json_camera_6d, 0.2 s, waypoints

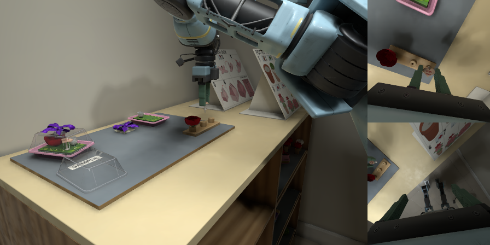R 371 -272 790, 1 96 28, 90 -12 41, 110. L 71 -73 852, 1 96 28, 41 -26 87, 29. Base. Camera 259, -1 -96 -28
{"right": {"position": [0.371, -0.272, 0.790], "rotation": [-0.427, -0.250, 0.869, 0.904, -0.124, 0.409], "gripper": 0.110}, "left": {"position": [0.071, -0.073, 0.852], "rotation": [-0.912, -0.107, 0.396, 0.410, -0.264, 0.873], "gripper": 0.029}, "base": [0.000, 0.000, 0.000]}

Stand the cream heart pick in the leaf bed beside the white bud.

{"right": {"position": [0.370, -0.272, 0.790], "rotation": [-0.427, -0.250, 0.869, 0.904, -0.124, 0.408], "gripper": 0.110}, "left": {"position": [0.029, -0.077, 0.861], "rotation": [-0.998, -0.006, 0.068, 0.067, -0.284, 0.956], "gripper": 0.026}, "base": [0.000, 0.000, 0.000]}
